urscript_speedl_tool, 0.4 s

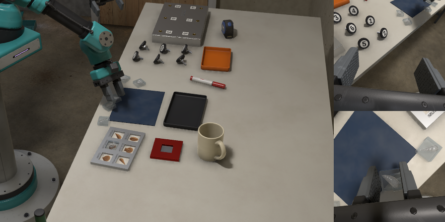R -161 1089 1543, 37 83 -41, -76 1 -65, 34. L -217 1003 2021, 46 41 -79, -87 4 -49, 94. Camera 1149, 1 60 80, 100 -1 0

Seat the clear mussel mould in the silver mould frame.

speedl(in_tool([0.133, 0.101, 0.088, 0.30, 0.04, -0.64]), a=5) # right
rq_move(255) # right
speedl(in_tool([0.000, 0.000, 0.000, 0.00, 0.00, 0.00]), a=5) # left
rq_move(0) # left
